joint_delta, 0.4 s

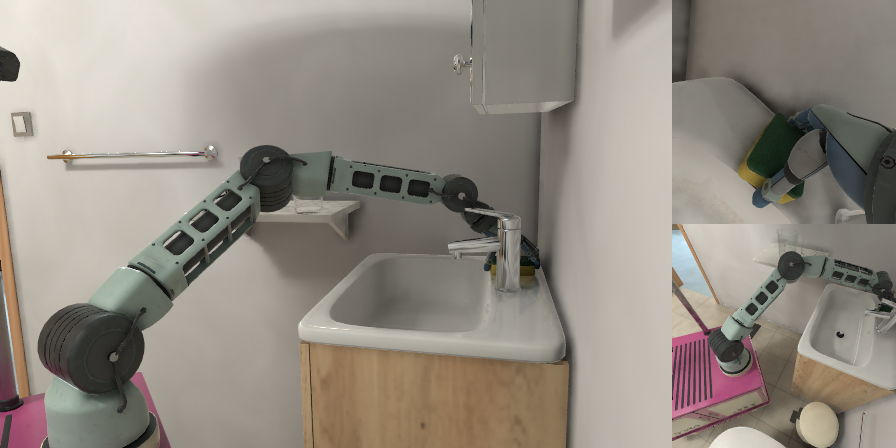R joints -22 54 -57 67 45 36 7, 1133 -172 857, 16 3 -99, 82 -57 11, 81, tips 13 -13 102, 18 91 103, 4 90 105, -10 90 101, -24 88 86. Camera 238 -1014 1153, 46 87 -16, 88 -47 -3

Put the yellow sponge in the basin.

R500500500500500501500491t500503501i500494503m500496501r500492501l500494503
